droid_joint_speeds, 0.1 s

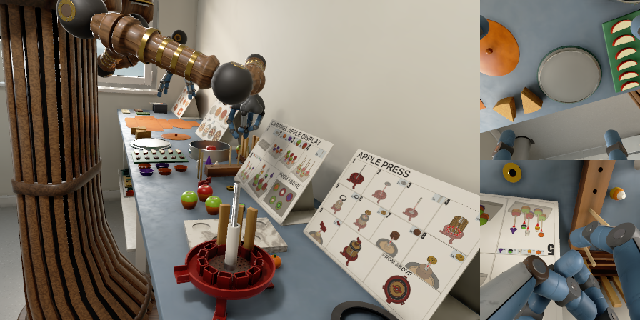R joints 18 71 -85 104 77 -93 11, 566 103 194, -6 11 -99, 29 95 9, 0, tips 0 34 120, 30 0 179, 0 30 179, 18 0 147. L joints -49 -66 103 139 83 -116 138, 217 602 286, 0 0 -100, 71 -71 0, 195, tips 0 110 179, 110 0 179, 0 -110 179, -110 0 179. Torso joints 447. Base. Camera 495 -1229 479, 5 96 -28, 100 -2 9

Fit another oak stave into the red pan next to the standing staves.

[-0.52, 0.05, 0.09, -0.47, -0.02, 0.11, 0.15, 1.00, 0.000, 0.000, 0.009, 0.000, 0.000, 0.000, 0.000, 0.000, 0.000, 0.000, 0.000, 0.000, -0.01, -0.01, 0.02, 0.00, 0.02, -0.01, 0.01, 0.00, 0.000, 0.000, 0.000, 0.000, 0.000, 0.000, 0.000, 0.000, 0.000, 0.000, 0.000, 0.000, -0.007, 0.000, 0.000, 0.00]
